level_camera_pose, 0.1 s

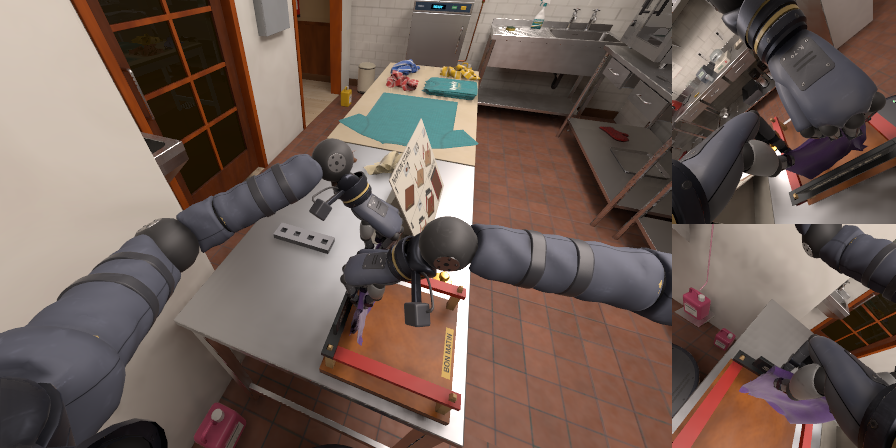R 46 471 262, 0 100 0, -94 0 35, 0, tips 15 38 125, 16 52 126, 7 45 63, -10 43 56, -22 42 51. L 87 451 363, 0 100 -1, -93 0 36, 0, tips 15 -36 126, 17 -50 125, 6 -45 63, -10 -43 56, -22 -42 51. Base. Head 14 45. Camera 695, 0 71 71, 100 0 0
R512618316500600500406500535000t500500500i500500500m500500500r500500500l500500500 L522613341500600499407500536000t500500500i500500500m500500500r500500500l500500500 B500500500 E500500

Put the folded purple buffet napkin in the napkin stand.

R510621316t503524490i505476489l501499500 L521616341500600500406501535000t501484495i502514495m500500501r499501500l501501500
